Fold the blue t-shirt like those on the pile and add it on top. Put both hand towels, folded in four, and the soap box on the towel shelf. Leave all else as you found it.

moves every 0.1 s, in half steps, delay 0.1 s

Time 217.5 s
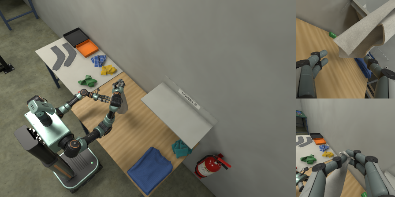C560 R479842477502527596594467508000t500496641i512508645m488509645e455898399 L449939486597517481498430429090t500554645i512447647m488447647e337940441

hold
hold
hold
L506490492t500499500i500501500m500501500
L515482486
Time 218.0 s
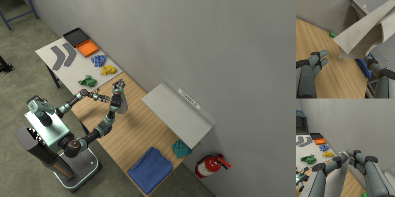C560 R479842477502527596594467508000t500496641i512508645m488509645e455898399 L449939486597517481498430429089t500554645i512447647m488447647e337940441

L523478482
L528480481t500498500i500502500m500502500
L534486483t500494500i500505500m500504500
L539494484t500499500i500502500m500501500
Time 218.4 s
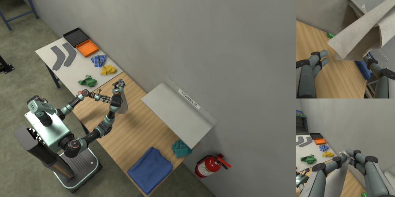C560 R479842477502527596594467508000t500496641i512508645m488509645e455898399 L455935483597517481498430428087t500552645i512448647m488449647e342940439

L538500488t500492500i500506500m500506500
L539500491t500502500i500499500m500499500
L535502496
L528502498
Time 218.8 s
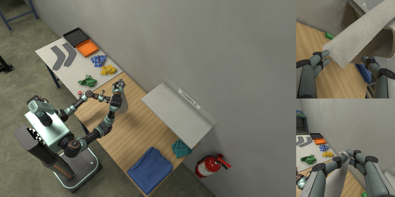C560 R479842477502527596594467508000t500496641i512508645m488509645e455898399 L463935481597517481498430429079t500549645i512452647m488452647e350938437

L516502499
hold
R497498498t500522486 L497498498
hold
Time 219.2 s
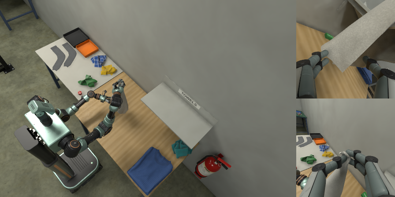C560 R479842477502527596594467508000t500496641i512508645m488509645e455898399 L467935481597517481498430428084t500551645i512450647m488450647e353936437

hold
hold
hold
hold
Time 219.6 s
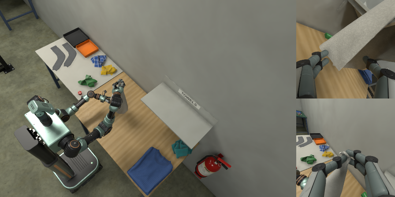C560 R479842477502527596594467508000t500496641i512508645m488509645e455898399 L467936481597517481498430429084t500551645i512450647m488450647e353937437

hold
hold
hold
Lt500491500i500508500m500507500
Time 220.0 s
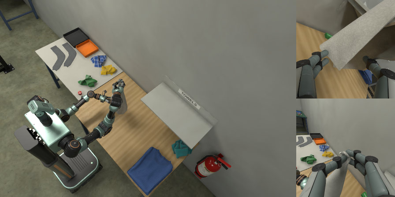C560 R479842477502527596594467508000t500496641i512508645m488509645e455898399 L466935481597517481498430429084t500551645i512450647m488450647e353937437

Lt500487500i500512500m500511500
Li500512500m500511500
Li500512500m500511500
Lt500494500i500512500m500512500
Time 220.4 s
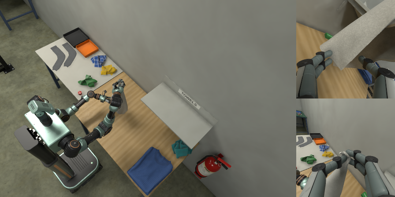C560 R479842477502527596594467508000t500496641i512508645m488509645e455898399 L466936481597517481498430429062t500540645i512461647m488460647e353937437

Lt500496500i500502500m500503500
Lt500490499i500506499m500506499
Lt500497500i500504500
Lt500495500m500505500
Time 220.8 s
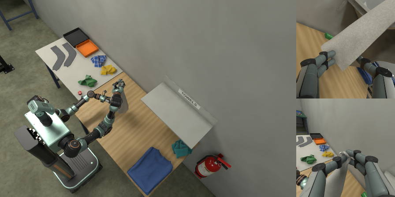C560 R479842477502527596594467508000t500496641i512508645m488509645e455898399 L466936481597517481498430429047t500533645i512469646m488468647e353937437

Lt500492499i500506499m500507499
Lt500477494i500516496m500517496
Lt500496499i500504499m500503499
Lt500487496i500512497m500512497
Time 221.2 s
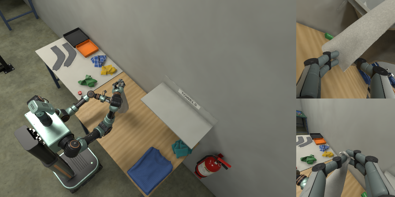C560 R479842477502527596594467508000t500496641i512508645m488509645e455898399 L466936481597517481498430429022t500519643i512480645m488479645e353937437

Lt500480491i500519494m500519494
Lt500473487i500523492m500523492
Lt500479490i500519493m500519493
Lt500484492i500516494m500515495
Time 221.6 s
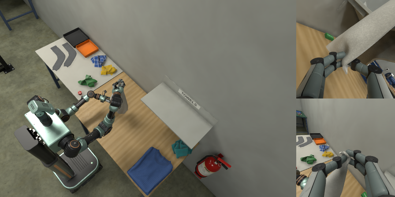C560 R479842477502527596594467508000t500496641i512508645m488509645e455898399 L466935481597517481498430429000t500505638i512492641m488492641e353937437

Lt500484492
Lt500483491i500517493m500516494
Lt500482490i500518492m500517493
Lt500481489m500517492
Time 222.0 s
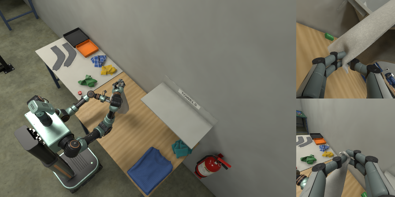C560 R479842477502527596594467508000t500496641i512508645m488509645e455898399 L466935481597517481498430429000t500505640i512493643m488493643e353937437

Lt500480488i500519490m500518491
Li500519490
hold
Lt500479488
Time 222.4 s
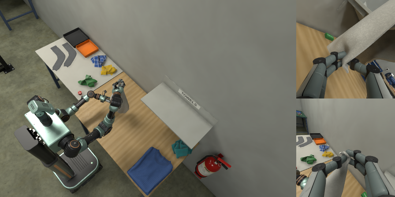C560 R479842477502527596594467508000t500496641i512508645m488509645e455898399 L466935481597517481498430429000t500505640i512494644m488493643e353937437

Lm500518491
hold
Lt500479487i500520490m500519490
Lm500520490
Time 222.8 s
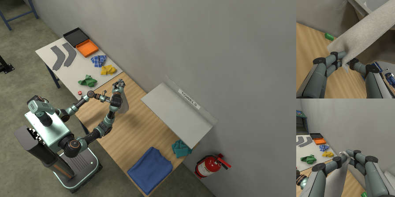C560 R479842477502527596594467508000t500496641i512508645m488509645e455898399 L466935481597517481498430429000t500504641i512493644m488493644e353937437

Li500521489
hold
Lt500478486
hold
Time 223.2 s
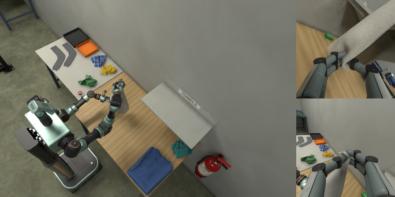C560 R479842477502527596594467508000t500496641i512508645m488509645e455898399 L466935481597517481498430429000t500505641i512493644m488493644e353937437

hold
R501500496 L496498502504500501500
R505504489500502503500 L491498506512500501500
R509508484499502504500 L487496508519500501500
R510508483499502504500 L486496509520498502500
R510508483499502504500 L485496511522498501500
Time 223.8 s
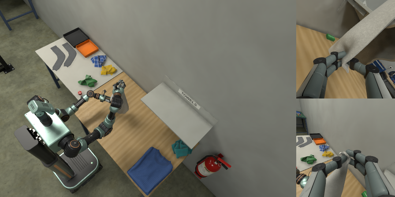C560 R481843476502528596595469507000t500496641i512508645m488509645e456899397 L465936482597519482499435424000t500505641i512493644m488493644e352937437

R510510483 L485496511522500501500
R510510483499502504500 L486494512522500501500
R510512483499502504500 L485492514523500502500
R511512481499502504500 L482494514525498503500
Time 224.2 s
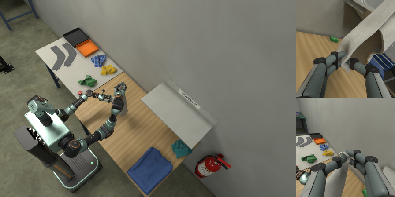C560 R483845472502528596596471506000t500496641i512508645m488509645e459901393 L462935485596523486500448415000t500504641i512493644m488493644e351937438

R511512481499502504500 L481492513526498502500
R512514479499504504500 L481492513526500502500
R512518479499502504500 L481490516528500503500i500521489
R514518481499502504500 L480490518530500502500
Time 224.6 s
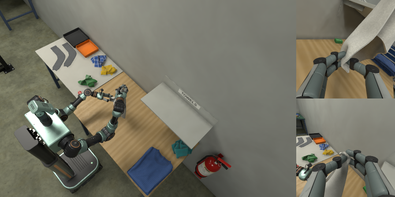C560 R486849469504529596597475504000t500496641i512508645m488509645e461904388 L459934488596527492501465406000t500504641i512494644m488493644e348938438

R516520477499502504500 L478490521533498502500
R515520476499502504500 L476488520533498502500
R515522476501502506500 L475486521533500502500
R515526476501504506500 L474484523535500503500
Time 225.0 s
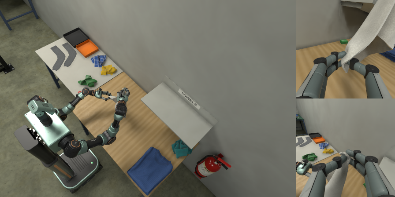C560 R490853464504530595597478503000t500496641i512508645m488509645e465907381 L454932493595530499503488401000t500504641i512494644m488493644e345939439

R516528477499504504500 L471482526538498502500
R514528478498502506500 L470478528538498502500
R514528478498502506500 L471476526538498502500
R512530479499502504500 L471474526538498502500
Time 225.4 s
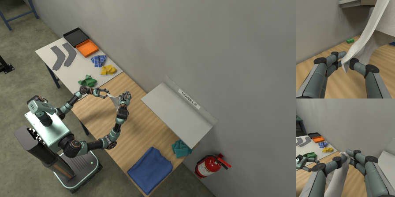C560 R494859460505530595598482501000t500496641i512508645m488509645e467910372 L449929498595532508503514401000t500504641i512494644m488493644e341939441

R511532481499504504500 L472474525539500504500m500520489
R508532481499504504500 L475470524535500510500
R508534481499502504500 L478466524529500518500
R509536484498502506500 L478462524526502526500
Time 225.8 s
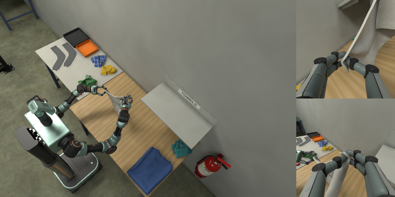C560 R497866456506531595599485499000t500496641i512508645m488509645e467914364 L443924504593533517502540408000t500504641i512495644m488493644e338939444

R509536484501502506500 L479460522525502530500
R506536485501502506500 L480458520523502529500
R503536485499502504500 L482458519525500528500
R501534488499502504500 L484460516523500526500
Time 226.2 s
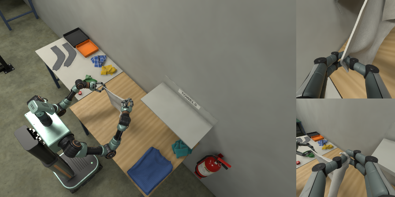C560 R499875453506531595599489497000t500496641i512508645m488509645e467917356 L439916509585547523491555417000t500504641i512495644m488493644e343936452

R501532491499502504500 L486464512521502525500
R500532493499504504500 L487468511520502524500
R499530494499504504500 L490470507520500524500
R496528495499502504500 L493472507518500523500
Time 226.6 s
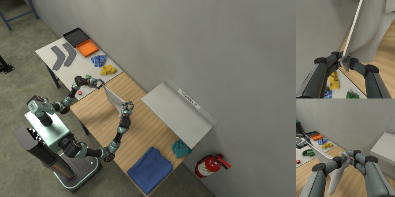C560 R500882451507532594600492496000t500496641i512508645m488509645e464920350 L436909512575558530479565427000t500504641i512495644m488493644e352932456

R496526495499502504500 L494474505518502523500
R496526495499502504500 L494478505518502520500
R498524496499502504500 L492478504516500519500
R497524498498502503500 L492478504516500519500
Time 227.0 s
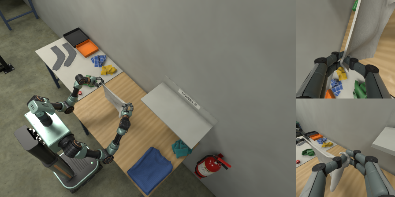C560 R500888451507533594600495494000t500496641i512508645m488509645e462923347 L435904514566565537468569436000t500504641i512495644m488493644e362927455

R495522496498502503500 L495480504514500518500
R495520496500502503500 L495482504514500518500
R498520496500502503500 L496482502514500515500
R498518496500502503500 L496484502514500515500i500520488
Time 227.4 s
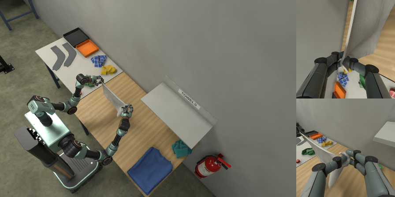C560 R500894450508534594600498493000t500496641i512508645m488509645e460925345 L434901515557569544458571443000t500504641i512495645m488493644e370923452

R495520496498502503500 L497484500514502515500
R497514498 L497488500509500511500
L497492500504500505500
hold
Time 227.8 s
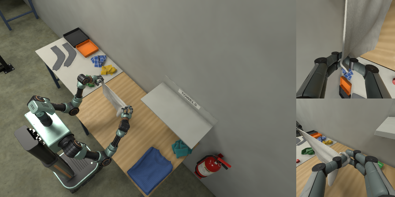C560 R499898450508534594600500491000t500496641i512508645m488509645e458926344 L433898515550571550450571450000t500503641i512495645m488493644e376920448

hold
hold
hold
R496496499 L496498499
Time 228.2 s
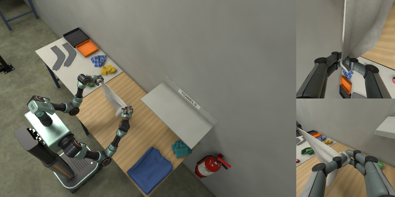C560 R500898450508535594600500491000t500496641i512508645m488509645e458926344 L433898516550571550450571450000t500503641i512495645m488493644e376920448

hold
R496496499 L494498501
hold
hold
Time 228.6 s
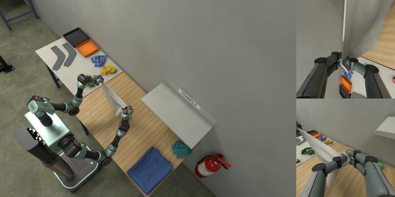C560 R499898450508535594600500491000t500496641i512508645m488509645e458926344 L433898516550571550450571450000t500503641i512495645m488493644e376920449

hold
hold
hold
hold
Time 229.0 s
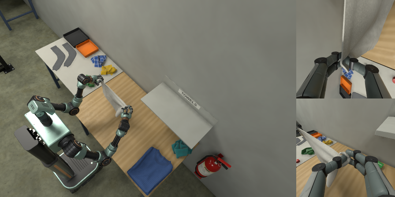C560 R499898450508535594600500491000t500496641i512508645m488509645e458926344 L433898516550571550450571450000t500503641i512495645m488493644e376920449

hold
hold
hold
hold
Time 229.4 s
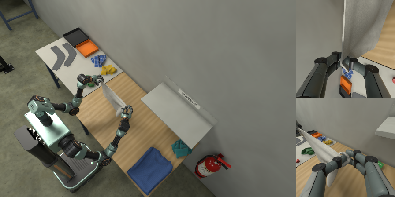C560 R499898450508535594600500491000t500496641i512508645m488509645e458926344 L433898516550571550450571450000t500503641i512495645m488493644e376920449

hold
hold
hold
hold
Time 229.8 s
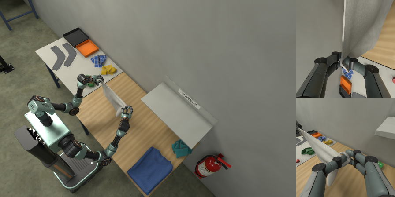C560 R499898450508535593600500491000t500496641i512508645m488509645e458926344 L433898516550571550450571450000t500503641i512495645m488493644e376920449

hold
hold
hold
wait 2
R496500499499496494500
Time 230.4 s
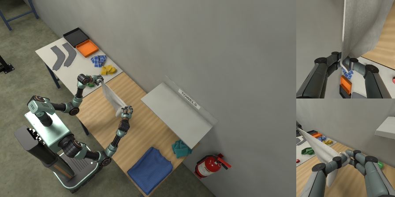C560 R499898450508535593600500491000t500496641i512508645m488509645e458926344 L433898516550571550450571450000t500503641i512495645m488493644e376920449

R496500499498492489500 L498500499
R497502500496488485500 L497502500500502500500
R497500500497488483500
R497500500497488483500 L496500499500502500500m500521489
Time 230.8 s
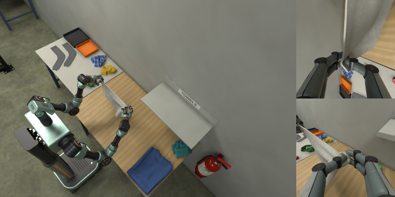C560 R499898450506535593600493497000t500496641i512508645m488509645e458926344 L433898516550571550450571450000t500503641i512495645m488493644e376920449

R496500499496488482500 L497500498500502500500
R497500500496488482500 L497500498
R497502500496488482500 L497500500500502500500
R497502500496488482500 L497502500500504500500
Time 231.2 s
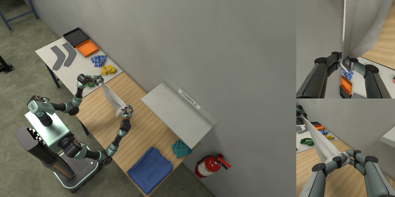C560 R499899450502537593598480506000t500495641i512508645m488509645e459925345 L433899515550571549449570450000t500503641i512495645m488493644e375921449

R496502499495486479500
R494500501495484479500 L496502499501502498500
R497500500495484479500 L496502499501502498500
R497502500495484476500 L496502499500502500500
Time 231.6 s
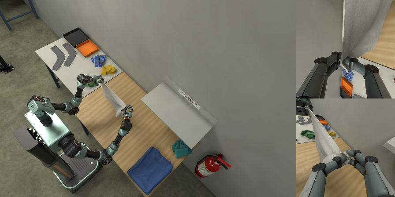C560 R498900451498539592593467516000t500495641i512508646m488508645e460925347 L433899516552571548449571451000t500503641i512495645m488493644e374921450

R497502500495484476500 L497502500500504500500
R497502500495484476500 L497502500
R497502500494484474500 L497502500500502500500
R496502499494482474500 L496502499500502500500
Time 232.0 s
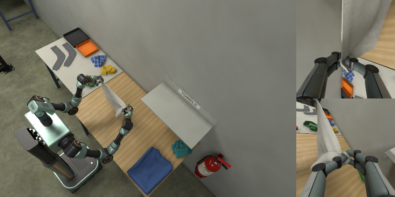C560 R498901451494543590584453528000t500495641i512508646m488508645e461923349 L433900516553571547448571453000t500503641i512495645m488493644e373922450

R496502499495480472500 L496502499500504500500
R498502499497480470500 L497502500500504500500
R498502499498480472500 L497502500500504500500
R498502499498480472500 L496502499
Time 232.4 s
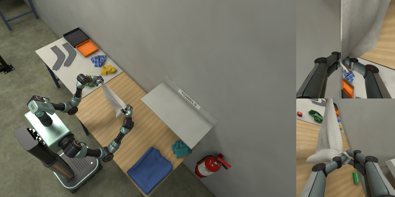C560 R498902451491547588568438540000t500495641i512508646m488508645e462923352 L433901516554571546447571454000t500503641i512495644m488493644e372923451

R498502499498478469500 L496502499500504500500
R497502498499478467500 L497502500
R496502499499478467500 L497504500500504500500
R497504500499476467500 L496504499
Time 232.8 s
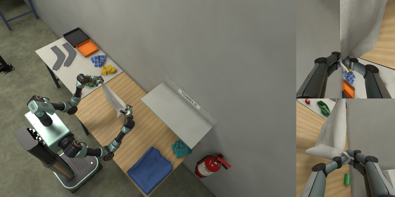C560 R498903451489550586546426549000t500496641i512508646m488507645e462922353 L433902516555571545445571455000t500503641i512495644m488493644e370923452

R498502499497476466500 L496504499500504500500
R498502499497478466500m500480489 L497502500500504500500
R498502499499478467500 L497504500502504501500
R498502499499476467500 L496504499500504500500
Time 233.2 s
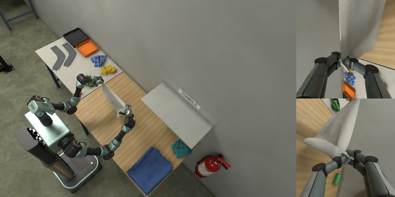C560 R498904452487553584518418555000t500496641i512508646m488507645e463921356 L433903516556571543444571456000t500503641i512495644m488493644e369924453

R497502498497476466500t500522486 L496504499500504500500
R497502498499478467500 L494502501500504500500
R498502499499478467500i500477487 L496504502
R500502497498478469500t500522486m500480489 L497504500500504500500
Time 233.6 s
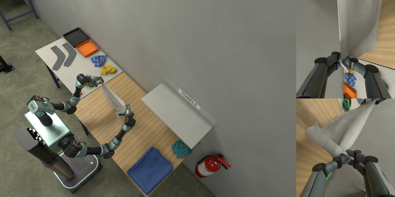C560 R497905452485557581489418555000t500496641i512508646m488507645e463920358 L433904516557571542443570458000t500503641i512495644m488493644e368925453

R500502497499478470500
R500502497499476470500 L496502499500504500500
R500502497499478470500 L496502499
R500502497499480470500t500522486 L496502502501504498500
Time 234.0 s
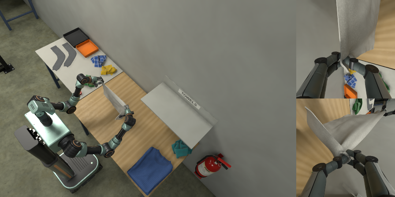C560 R498906452485560579462423551000t500496641i512508646m488507644e463920360 L433905516558571540442570459000t500503641i512495644m488493644e366925454

R498502496499480470500 L496502502
R497500498500480473500i500476487 L496502499502504501500
R498500499499482474500 L496502499
R498500499500482476500 L497502500500502500500
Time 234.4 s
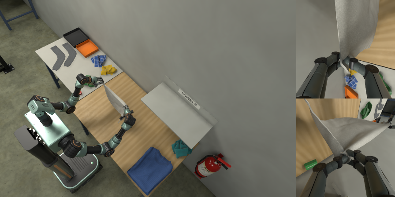C560 R497907452486562577440433543000t500497641i512509646m488507644e463920361 L433906516559571539441571461000t500503641i512495644m488493644e365926455

R498500499500482476500 L497504500500502500500
R500500497499482477500m500480489 L496502499500504500500
R500500497498482479500 L496502499
R500500497498482479500
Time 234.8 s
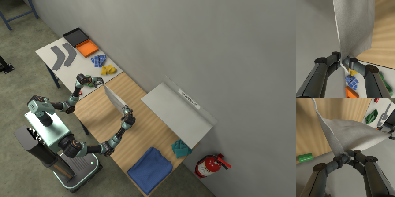C560 R498908452486564575424444534000t500497641i512509646m488506644e462920362 L433907516559571538440571462000t500503641i512495644m488493644e364926455

R498500499498484482500 L497502500500502500500
R498498499498484482500 L497502500
R498498496498484482500 L496502499500504500500
R498498496500486483500 L496502499
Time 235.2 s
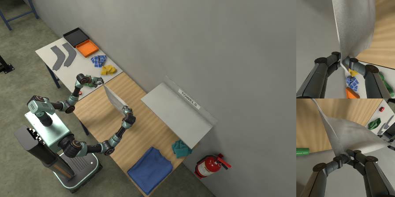C560 R498908452486567573414456524000t500497641i512509646m488506644e462919364 L433908516560571537440571463000t500503641i512495644m488493644e363927456

R498498499500486483500
R498498499499486484500 L497500500500502500500
R500498497499488484500 L497500500
R500498497499488484500 L497500500500502500500
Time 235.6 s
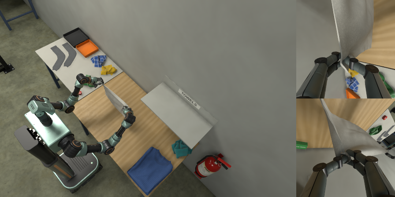C560 R498909451486569571407466515000t500497641i512509646m488506644e462918365 L433908516561571536439571464000t500503641i512495644m488493644e362927456

R498500496499488484500
hold
hold
hold
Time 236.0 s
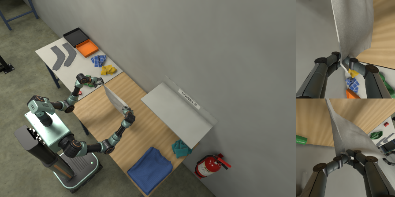C560 R498909451488570570403475508000t500497641i512509646m488506644e462918366 L433909516561571536439570464000t500503641i512495644m488493644e362927457

hold
hold
hold
hold
